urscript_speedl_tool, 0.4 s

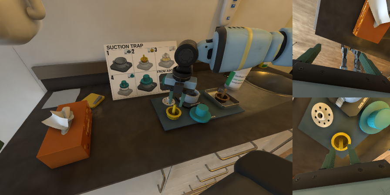R 129 315 368, 0 100 0, 93 0 -36, 34. L -350 206 88, 0 100 0, 92 0 40, 110. Base. Camera 1308, 0 62 79, 100 0 0

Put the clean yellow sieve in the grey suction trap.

speedl(in_tool([0.004, -0.002, 0.068, 0.00, 0.00, 0.00]), a=5) # right
rq_move(176) # right
speedl(in_tool([0.000, 0.000, 0.000, 0.00, 0.00, 0.00]), a=5) # left
rq_move(0) # left
set_base([0.000, 0.000, 0.000])
